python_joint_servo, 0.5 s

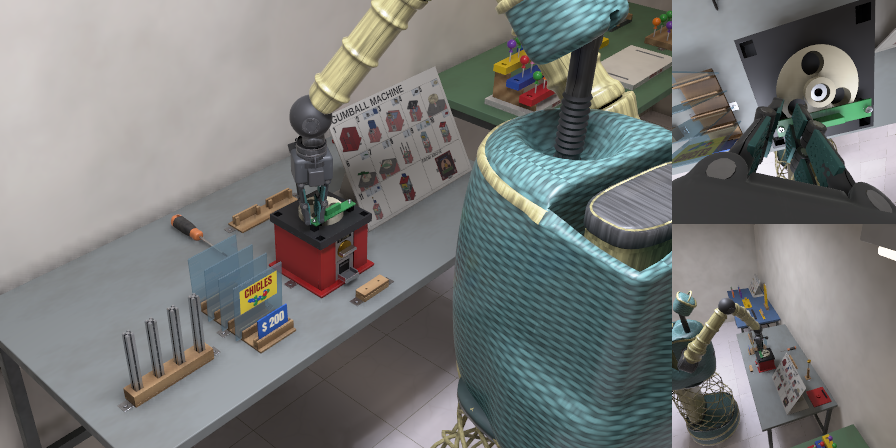R joints 142 -9 35 111 -29 -35 79, 603 119 184, 3 -1 -100, -37 -93 0, 16. Torso joints 596. Base. Camera -712 978 1191, 68 -48 -55, -58 -82 0
arm.servo_j([2.477, -0.157, 0.612, 1.934, -0.501, -0.614, 1.374])
arm.gripper.move(0.016)
torso.move(0.596)
base.move(0.000, 0.000, 0.000)

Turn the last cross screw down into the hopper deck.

arm.servo_j([2.492, -0.109, 0.637, 1.937, -0.529, -0.664, 1.274])
arm.gripper.move(0.017)
